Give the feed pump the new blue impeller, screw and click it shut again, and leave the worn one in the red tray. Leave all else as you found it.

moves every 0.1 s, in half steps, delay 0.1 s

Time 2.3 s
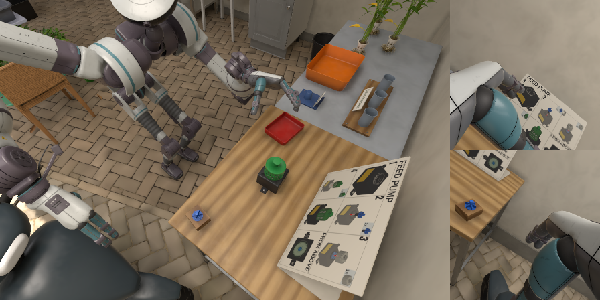C556 R402660300500600500581500441119t521486652i530630654m506630655e314560393 L540639393505524403402518499119t521513652i530370654m506370654e522726510

hold
R500496500e504492502 L500496500e490504492
R500488500e515474506 L500488500e469510474
R500476500e523456508 L497476501e452506462
R499468502e523446508 L499466502e447496459
R499458502e520442509 L500456500e449484460
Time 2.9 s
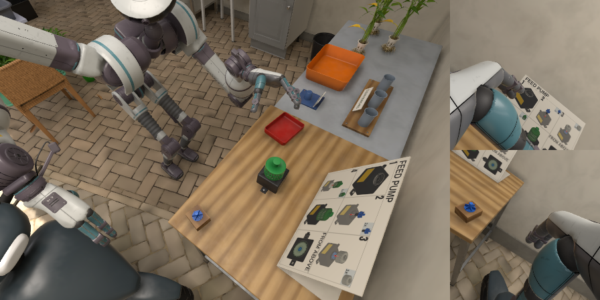C556 R402656300500600500581500441119t521486652i530630654m506630655e318552395 L540634393505524403402518500119t521513652i530370654m506370654e514726503

R500450500e520440509 L498450499e452474458
R500448500e518440508 L498446499e459468462
R500450500e516444509 L500452500e465466472
R500456500e512448507 L500456500498500499500e470466479
R500458500498500499500e511452504 L500456500e472468480
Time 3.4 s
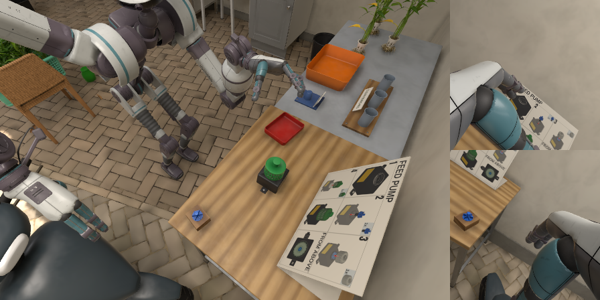C556 R402641301500600500581500441119t521486652i530630654m506630655e322537397 L540619393505523403402518500119t521513652i530370654m506370654e504718494

R498460499e509454505 L500460500e475466484
R498458499e510454503 L500458500e477464483
R500460500e508454502 L500460500e478464486
R502458501e508454502 L500458500e477462483
R500460500e509454500 L500458500e478462486
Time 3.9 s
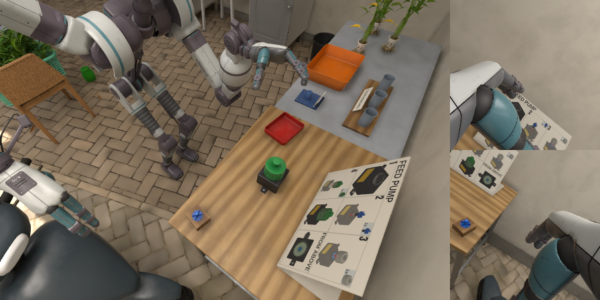C556 R402631301500600499581499441119t521486652i530630654m506630655e324524398 L540609393505523403402518500119t521513652i530370654m506370654e498708490

R500458500e509452500 L500458500e477460487
R500456500e508452502 L500456500e475458486
R500456500e508450502 L499456502e475458486
R500456500e510450503 L499458502e475458488
R500460500e509452500 L498458499e474458490
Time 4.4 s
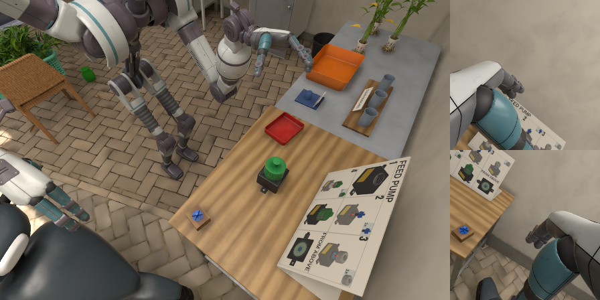C556 R402619301500600499581499441119t521486652i530630654m506630655e327511399 L540597393505523403402518500119t521513652i530370654m506370654e491697487

R500458500e509450500 L500458500e472456489
R500460500e510450499 L500462500e466458491
R500460500e512448500 L501462498e463456489
R500468500e513450493 L501470498e460460494
R500478500e513456489 L501480498e455466498
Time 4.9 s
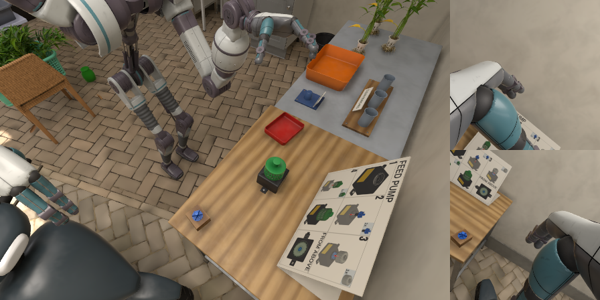C556 R402608301500600499581499441119t521486652i530630654m506630655e330498398 L540586393505523403402518500119t521514652i530370654m506370654e482685484

R501492498502500501500e516470491 L501496498502500501500e458480493
R501502498e517488494 L501504498e470494488
L501508498
L501496498
hold
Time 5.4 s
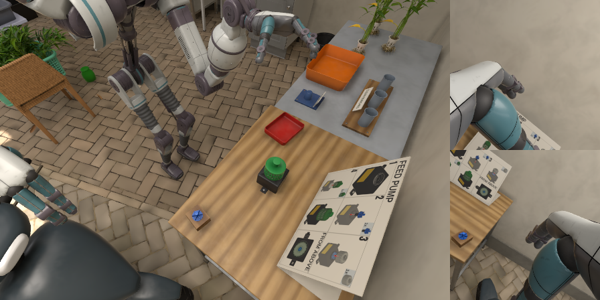C556 R402608300500600500581501441119t521486652i530630654m506630655e333494397 L540587392505524403402518500119t521514652i530370654m506370654e476683483

R499496502
B502501500
L500498500 B511503500
B525507500
B539511500
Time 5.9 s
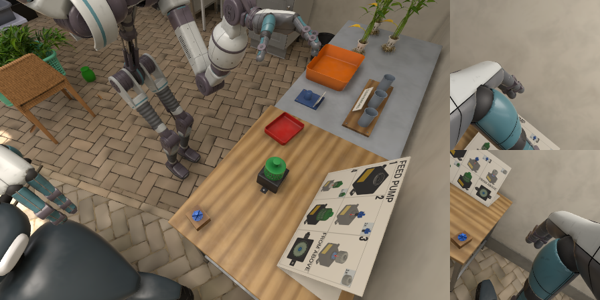C556 R405607299501600500581499441119t521486652i530630654m506630655e337494395 L543585392505523403402518499119t521514652i530370654m506370654e481683481

B549515501
B554516501
B553515500
L496496503500500500500 B546513500
B533510500
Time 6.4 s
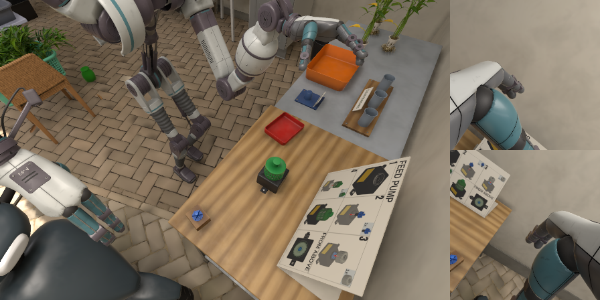C556 R435608289499600500581501441119t521486652i530630654m506630655e364494386 L573587381505524403401517499119t521514652i530370654m506370654e507683472

B518506500
hold
hold
hold
hold
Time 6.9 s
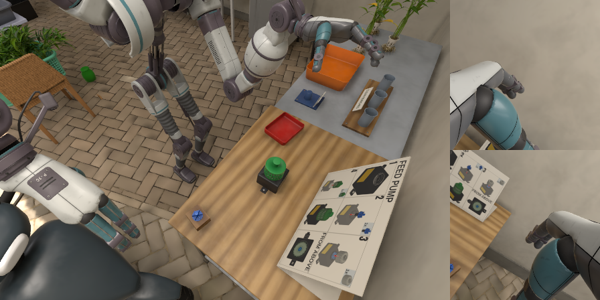C556 R437608288500600500581500441119t521486652i530630654m506630655e368494385 L575586381505523403402518499119t521514652i530370654m506370654e511683471

hold
hold
hold
hold
hold
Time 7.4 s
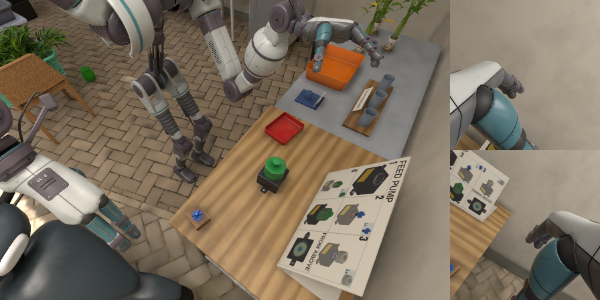C556 R438608288500600500581500441119t521486652i530630654m506630655e368494384 L576587381505524403402517499119t521514652i530370654m506370654e512683471

hold
R507516499500502496500t500503501i500497501m500497500e480516487 L501504498505502496500t500497501i500503501m500503500e519500515
R514536499503504490500t500505501i500495501m500495500e458538472 L503506499509504491500t500494501i500507501m500507500e542500535
R523564499506506481500m500495500 L503508499516506484500t500491501i500510501m500510500e573496558
R533584498507508472500t500504501i500496500m500495500 L501510498520508477500t500490500i500510500m500511500e596488578
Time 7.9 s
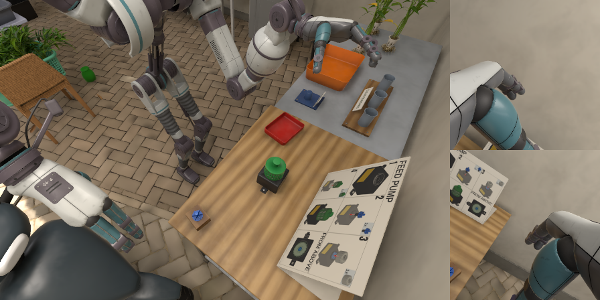C556 R442618288510599503579494439113t522491653i530624655m506625654e361501379 L576588381505531405404526504106t522505653i530380655m506379654e520683477

R542594503507510470500t500505501i500498500m500499500 L501512498523510474500t500490500i500509500m500511500e613474594
R551596507509512471500t500511502i500494501m500497500 L502512501523510474500t500489500i500509500m500511500e621458603
R560588515509514471500t500501500i500499500m500499500 L504510502524510472500t500496500i500501500m500501500e611448593
R564586521509514471500t500504501i500496501m500497500 L505514503526510473500t500485500i500508500m500504500e581454568
R568580526508514473500t500495499i500502499m500499500 L502510501526510473500t500498500i500501500e560458544
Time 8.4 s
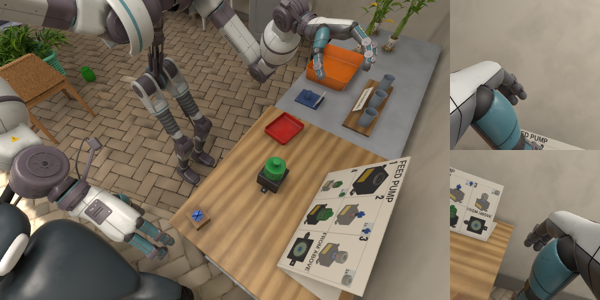C556 R456640291534594508569481430103t521497654i530620655m506622654e345530361 L577592381507549413413545518084t522493653i530389655m506388654e547673500

R570576530510514474500 L497510496526510473500t500498500i500503500m500505500
R576568535511516476500i500503499m500501500 L499512497526510473500t500494500i500504500m500503500
R581562540511516476500 L501514498527512476500t501482499i500511500m500505500
R584554546512516479500 L504516500526514478500t500502500i500500499m500501500
R587548550512514482500 L503518499528514479500t499508500i500497500
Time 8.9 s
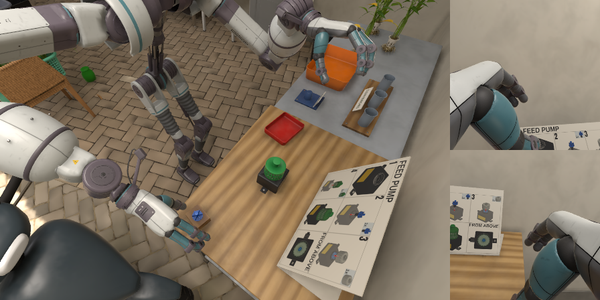C556 R478657301555583511553476419108t521494654i530622654m506622654e339564348 L577597380513566426428557539063t522480653i530398655m506395655e559663508

R585540554511514483500 L503522499528516481500t499511500i500495500m500498500
R584536558513516484500 L501526498528518481500i500498500
R584530562514516487500 L501530498528520483500
R584522567515514490500 L501532498526520482500e530462528
R582514570515514490500e541660500 L504536500524522481500
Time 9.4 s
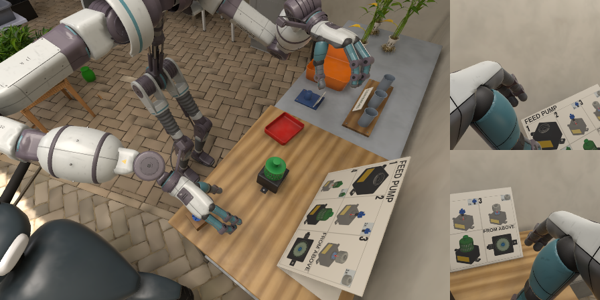C556 R501666317566574513538481410108t521494654i530622654m506622654e344605343 L577605380517581443447556564078t521491653i530393655m506393654e568652514

R579508576514514492500e553644504 L504540500522524480500
R575502583514514496500e566630504 L504542500520526484500
R568498588515514502500e578624508 L504546500522526489500
R557494591515514506500e585616512 L505548498523528495500
R547488590513514509500e586598513 L507548499522530498500
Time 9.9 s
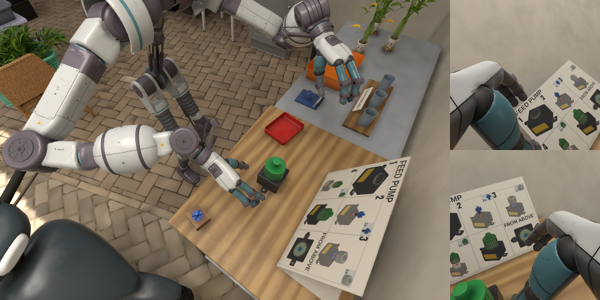C556 R521666339569571513525494404108t521494654i530622654m506622654e362640345 L578617381517589458471545584078t521491653i530393655m506393654e573645521

R529490571509510509500e573564508 L507552499520532504500
R515492547505506507500e549534502 L509554500518534508500
R504498523504504505500 L509558500515534510500
L508556498509530512500
L505544498505522512500
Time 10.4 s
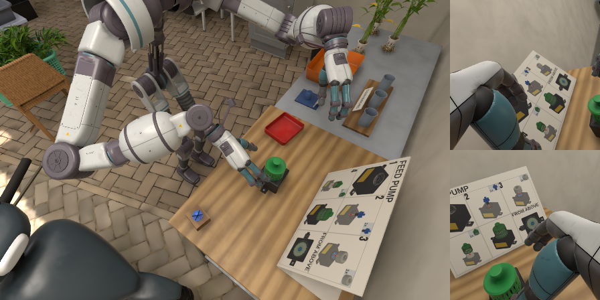C556 R525664351566574513519500402108t521494654i530622654m506622654e373650346 L580632381501595469497531595078t521491653i530393655m506393654e574642522

L504530500502516508500
L502514501
hold
R500500500
hold
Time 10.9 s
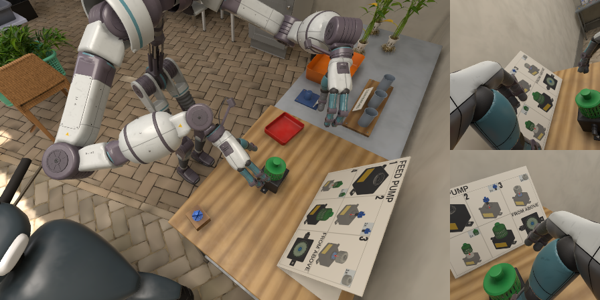C556 R525664351566574513520500402108t521494654i530622654m506622654e373649346 L580636382495595470502530595078t521491653i530393655m506393654e574643522

R502502501t500501500i500497500m500498500 L500502500501500503500
R510506503t500504500i500494500m500495500 L502508501500504504500
R519514506500498500500i500494500m500495500 L504518500499508506500
R535526510t500503500i500494500m500495500 L511536501497512514500
R546536512t500503499i500494500m500495500 L512550502494516519500
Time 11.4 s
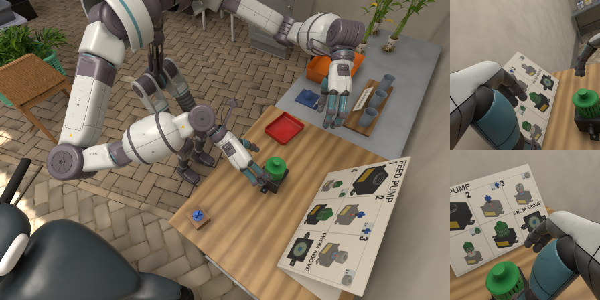C556 R529667352566574514521500402098t521498654i530615654m506617654e377653347 L580640382488595470506531595078t521491653i530393655m506393654e572646522

R548540513500498500500t500503499i500494500m500495500 L514560503490520522500
R544540511t500504500i500494500m500495500 L511558501490520522500
R533534507t500506500i500494500m500495500 L504550500500522509500
R522526505t500506500i500494500m500495500e522516510 L501536498511522492500
R516518504t500505500i500494500m500495500e515508506 L498520495518520480500
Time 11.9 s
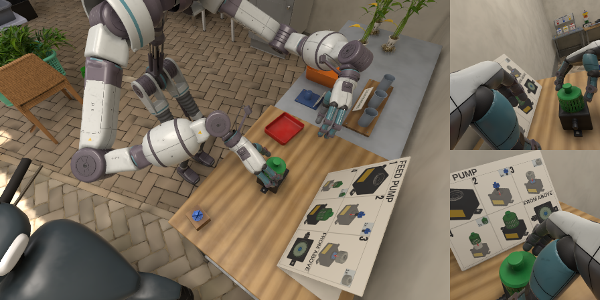C556 R539677355565574515522500402081t522505653i530605654m506609654e387662351 L582654382472592473521533592078t521491653i530393655m506393654e569651519

R512514502t500505500i500495500m500495500 L496512495520516477500
R506510501t500505500i500495500m500495500 L496508495521514475500
Rt500505500i501500500m500495500 L497508496521514475500
Rt500505500i500501500m500495500 L497506496520514477500
Rt499500500m500495500 L496506498519514478500
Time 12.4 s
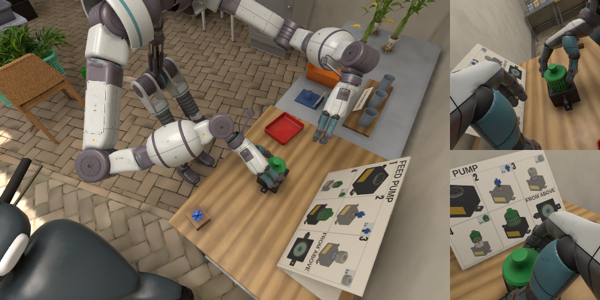C556 R541679355566574514522500402070t522511653i530602654m506602654e388663352 L582657382491599493539510592078t521491653i530393655m506393654e573641510

Rt500501500i500499500m499500500 L496504498514510483500
Rt501514499i500490499m500496499 L498502499509506489500
Rt502528497i500482498m500492498
Rt502537494i499477497m500488498
R500500500 L500500500
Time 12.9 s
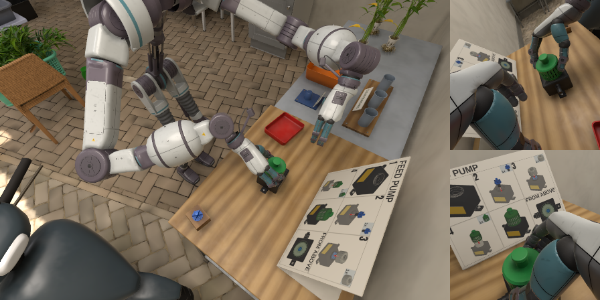C556 R541679355566574515522500402066t521514653i530600654m505600654e388663352 L582658382500600500544500590078t521491653i530393655m506393654e574637507

Rt503537493i499475496m501486497
Rt503537493 L498500499500502500500
L495502497500506500500
R500500500 L490504492500512500500
R500492500 L482506488500522500500
R500482500 L476508482500530500500
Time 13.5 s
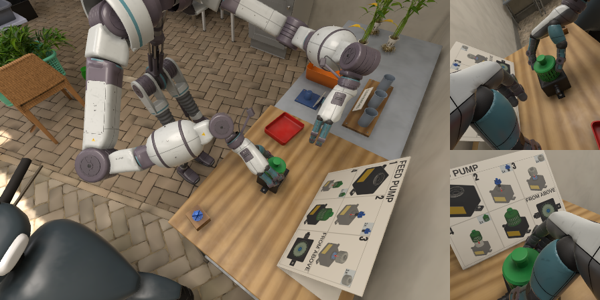C556 R541679355565574515522500402065t521514653i530600654m506600654e388663352 L581658381500600500550500587078t521491653i530393655m506393654e573637504

R500464500 L472510480500536500500
R496450500 L469508481500536500500e492488457
R487434502500502500500 L469510481500536500500e492486457
R473426503500504500500 L469510481500538500500
R439458503499508502500e458470486 L469510481500538500500
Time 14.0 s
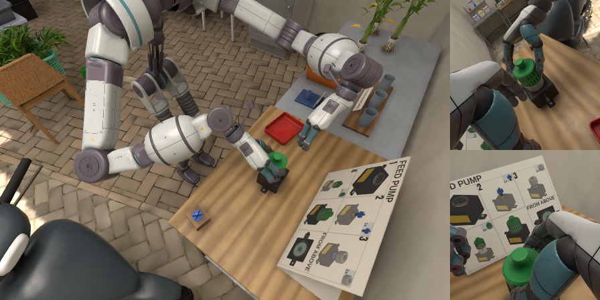C556 R539666355566574514521500402065t521514653i529600654m506600654e389659349 L573661376500600500575500566078t521491653i530393655m506393654e570635493

R409498504500512500500e419470494 L468510480500536500500
R394522506500514500500e398468503 L468508480500536500500
R396534507500514500500e397466509 L468508480501536498500
R411552504500510500500e404466513 L470508479501538498500
R427578503502506501500e415474517 L469514481502538501500e485474448
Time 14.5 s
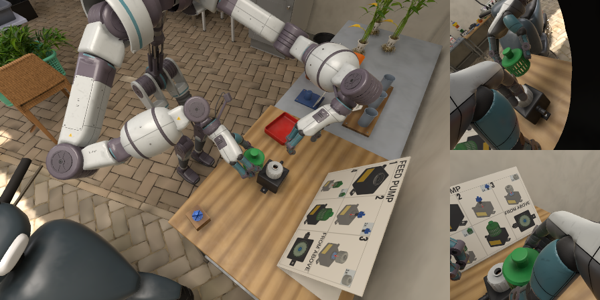C556 R515668356567574506509499400065t521514653i529600654m506600654e365650350 L565663371501600500593500536078t521491653i530393655m506393654e566632479

R447592501e434486521 L472512480502536501500e489462453
R463594500e453496522 L473506478501536498500e488454455
R477586501e472510521 L470512479500536500500e485460453
R491566500e489518517 L470510479500536500500e479468452
R498542499e498516512 L471508482500536500500e475470450
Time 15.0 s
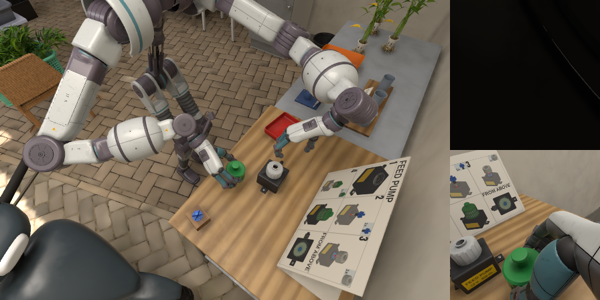C556 R504691356567574505508500400065t521514653i529600654m506600654e353650355 L557667365500600500600500502078t521491653i530393655m506393654e562622467

R500526500e501510507 L469510481500536500500e473466449
R500512500e503506504 L469510481501536498500e469470449
Re502502501 L469510481501538498500e465472447
L468512480500538500500e464470448
R500502500 L470510479500536500500e465464451
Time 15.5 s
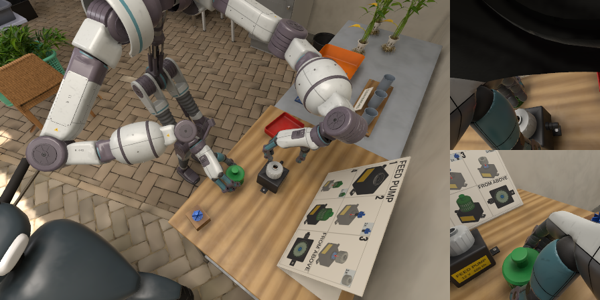C556 R504695356567574505508500400065t522514653i530600654m506600654e353652356 L549669360500600500594500467078t521491653i530393655m506393654e554614453

L470510479500536500500e463466452
L474508481501534498500e461470455
L481506485501524498500e470476467
L487502491500516500500e481482480
L495504497500508500500
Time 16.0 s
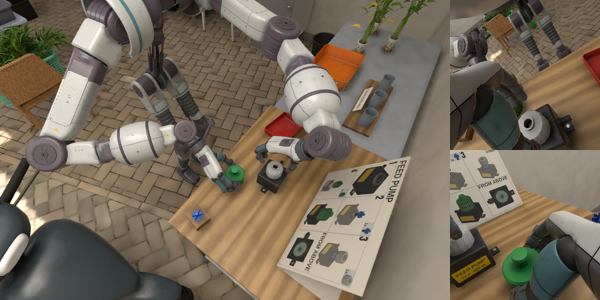C556 R504696356567574505508500400065t522514653i530600654m506600654e353652356 L542672356500600500582500442078t521491653i530393655m506393654e545607443

hold
hold
hold
Rt501528496i500482498m500490499 L504506500t500498500i500502500m500502500
Rt500510500i500494500m500497500 L508514502t500494500i500505500m500505500
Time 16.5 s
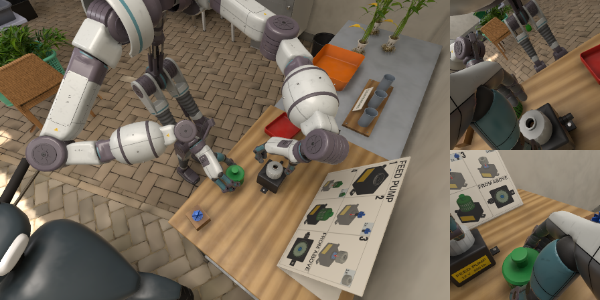C556 R504695357567574505508500400065t522514653i530600654m506600654e353652356 L542672356500600500580500440078t521491653i530393655m506393654e545607443

Rt500499500i500501500m500501500 L506524501i500505500
L503530499t500495500i500505500m500505500
Rm500501500 L501530498t500496500i500505500m500505500
Rt499500500i500501500m500501500 L500524500t500496500i500505500m500505500
Rt500498500i500503500m500503500 L500512500t500496500i500505500m500505500
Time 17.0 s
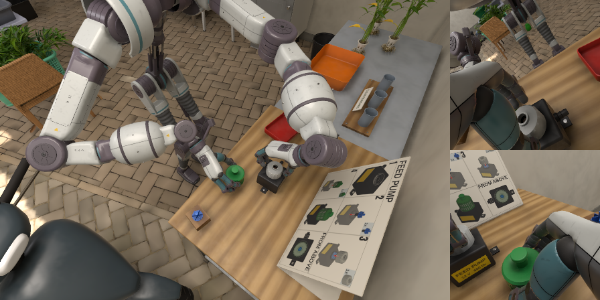C556 R504696356567574505508500400070t522512653i530602654m506602654e353652356 L543679356500600500580500440063t521484653i530401655m506401655e543611442

Rt499494500i499507500m500507500 Lt500496500i500505500m500505500
Rt499492500i500509500m500509500 Lt500496500i500505500m500505500
R500498500t499491500i500510500m500510500 Lt500496500i500505500m500505500
R491492500t500491500i500510500m500511500 Lt500495499m500502499
R482482499t500491500i500510500m500511500 Lt501481497i500511498m500505498
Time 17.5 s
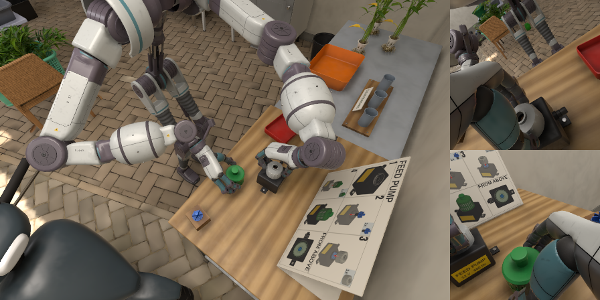C556 R504695357567574505508500400091t521502653i530614655m506613654e353651356 L543680356500600500580500440054t521480653i530406655m506406655e543611442

R473470499t500493500i500507500 Lt502469493i500520496m500510497
R465462497 L500500500498492499500t503466492i500522495m500512497
R461456497e471428477 L500500500498456499500t503465491i499524494m500514497e541508538
R463460498e476422478 L500500500500416500500i499524494
R471466498 L500500500499394502500
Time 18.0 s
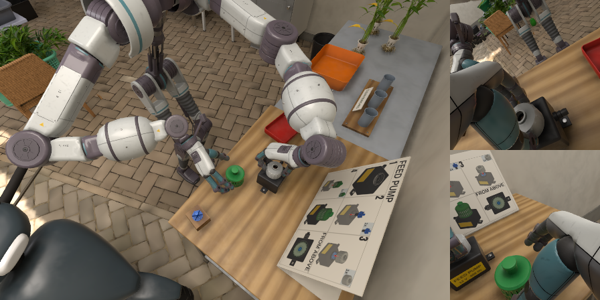C556 R495686356567574505508500400108t521494653i530622655m506622654e345635352 L543680356501600500591499459050t519477653i531408654m506407654e551613450

R479478500 L501500498499388502500t506465491e590528618
R489488499 L501498498499392502500
L501498498497398501500e569508611
L502498496497406501500e557486595
L504498497497416501500e547468576
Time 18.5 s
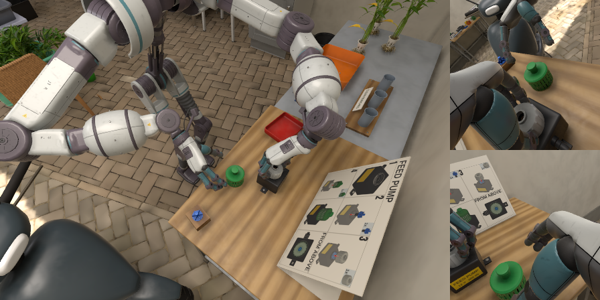C556 R491682356567574505508500400108t521494653i530622655m506622654e343628350 L542680356501600502586498551050t522478653i531407654m505408654e570615477

L503498499497424501500
L503498499497430501500
L504498497497436501500e519454531
L503500499498438499500e513466523
L504500497498438499500e508494518
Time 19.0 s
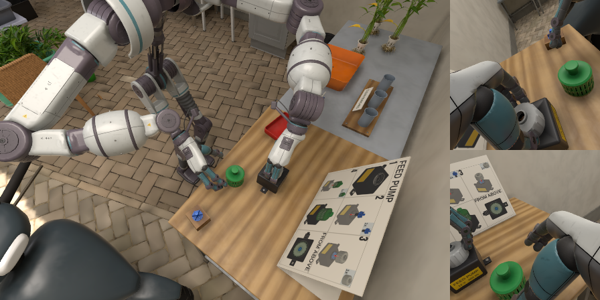C556 R491682356567574505508500400108t521494653i530622655m506622654e343628350 L542679355500600501537499593050t523478653i531407654m505408654e577606487

L503500499500438500500
L503500499500438500500
L503500499501438498500
L503500499499430497500
L504500497499422497500
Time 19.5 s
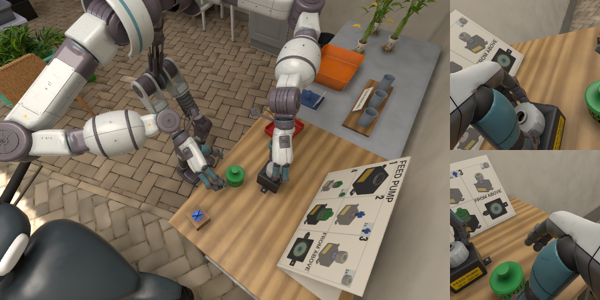C556 R491682356567574505508500400108t521494653i530622655m506622654e343628350 L542679355499600501479499598050t523478653i531408654m505408654e576608487

L504500497500414500500e475518454
L504500497501404498500t500464491
L504500497501396498500e455518420
L504500500503392499500
L504500500504390497500e437528408
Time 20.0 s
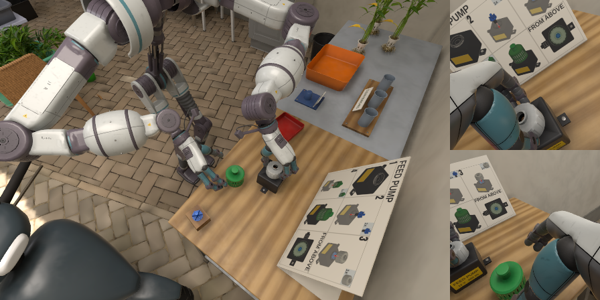C556 R491682356567574505508500400108t521494653i530622655m506622654e343628350 L542679355498600499412499547050t522479653i531409654m505409654e566614470

L504500502504390497500e431514405
L502502501504392497500e432486408
L502500501504392500500e432476412
L501500503503404499500e442466427
L501500503503444499500
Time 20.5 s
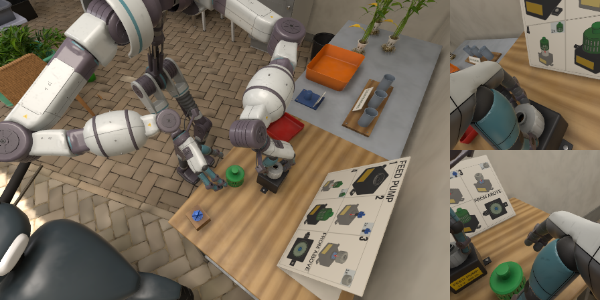C556 R491682356567574505508500400108t521494653i530622655m506622654e343628350 L543679355499600499413499451050t520479653i531409654m505409654e550612449

Le488484484
hold
hold
L500498500t503476495i499514497m501507498
L498498499t500494500i500503500m500502500
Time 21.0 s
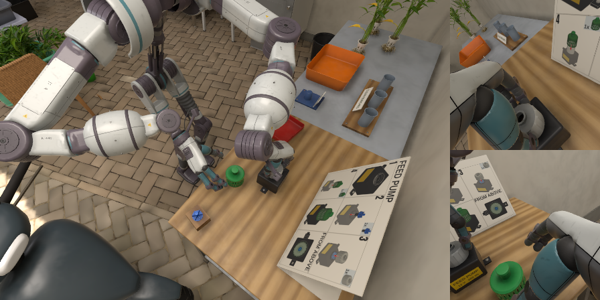C556 R491682356567574505508500400108t521494653i530622655m506622654e343628350 L543679355500600499422499438050t520479653i531409654m505408654e548610446

Lt500501500i500499500m500499500
L498498499
Lt500500499
Lt500501500i500499500m500499500
Lt500503500i500497500m500497500
L500498500500508500500t501506500i499493500m500493500
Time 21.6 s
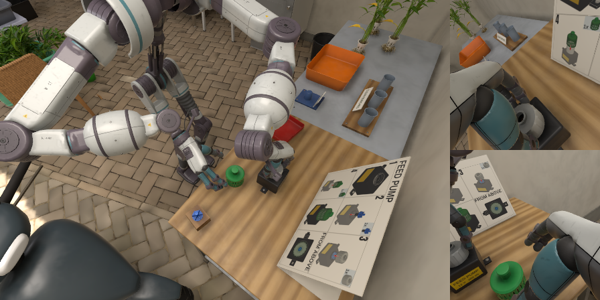C556 R491682356567574505508500400108t521494653i530622655m506622654e343628350 L543679355500600500421500438056t520482653i531406655m505406655e548610446

L500498500500544500500i499491500m501492500
L500500500500584500500t501502500i499495500m501495500e554464548
L500500500500606500500i500499500m501499500
L499498502497610501500t501499500e569454577
L499498502497610501500
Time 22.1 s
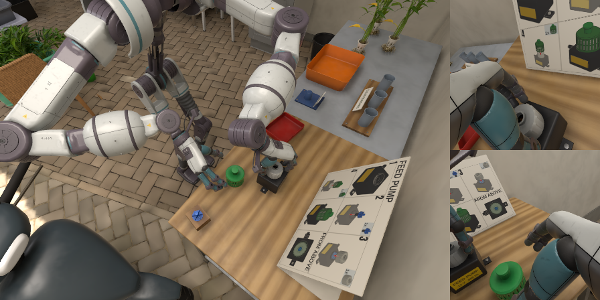C556 R491682356567574505508500400108t521494653i530622655m506622654e343628350 L543679354500600501400500495068t521486653i530398655m506398655e560602458

L499498502499610502500e565466589
L499502502499610502500e560474590
L499500502498608504500e552478588
L501496503498602504500
L501498503498596504500e529476559
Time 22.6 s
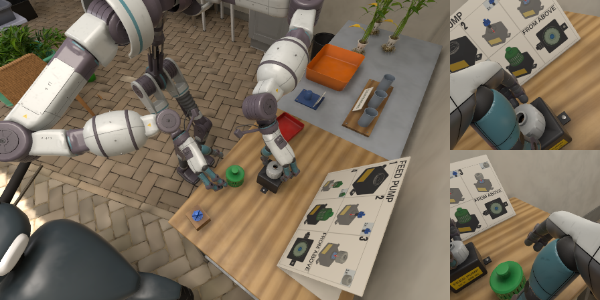C556 R491682356567574505508500400108t521494653i530622655m506622654e343628350 L542679355501600502450499586067t521486653i530399655m506399655e574595479

L499500502498582504500e516462536
L501496498496566503500
L503498499498556504500
L502502501500552504500e503500506
L503498499498552504500
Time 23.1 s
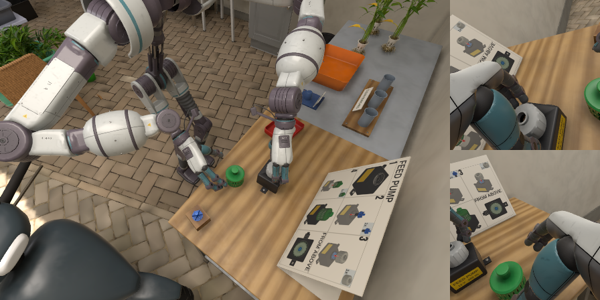C556 R491682356567574505508500400108t521494653i530622655m506622654e343628350 L542679355501600501505499600067t521486653i530399655m506399655e576589484

L501498498499552502500
L500500500499552502500e499572506
L500500500499552502500
L502502501499556502500
L500502500500564500500
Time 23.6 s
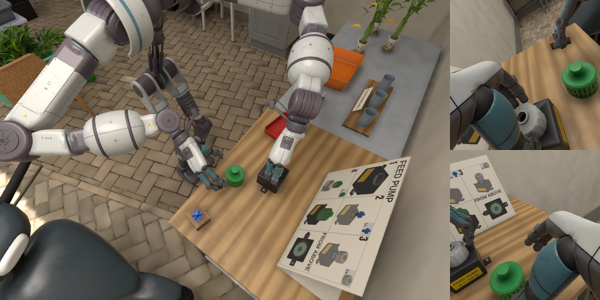C556 R491682356567574505508500400108t521494653i530622655m506622654e343628350 L542679355500600500551500586067t521486653i530399655m506399655e576604484

L499502502502570501500
L500502500502578501500e462532436
L500500500501590498500
L500500500501598498500e438504397
L500500500503604499500
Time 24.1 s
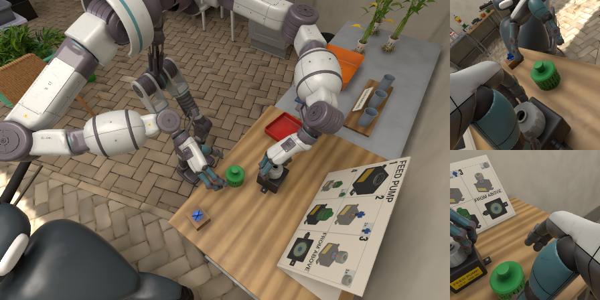C556 R492682356567574505508500400108t521494653i530622655m506622654e343628350 L542679356500600499596500529067t521486653i530399655m506399655e565612467

L499500497504608497500e407482378
L498500499502608496500
L500498500502594496500
L500498500503556495500e445480442
hold
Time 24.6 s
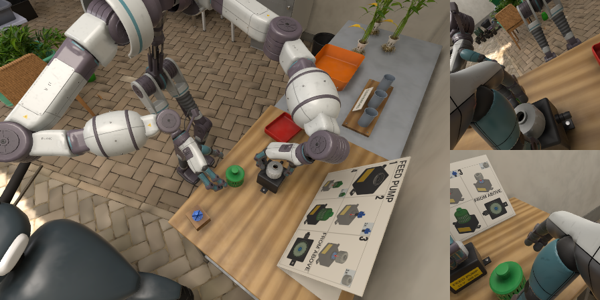C556 R491682355567574505508500400108t521494653i530622655m506622654e343628350 L542679356498600498582501443067t521486653i530399655m506399655e545609443

hold
hold
hold
Lt500499500i500501500m500501500
L500502500t500496500i500504500m500505500
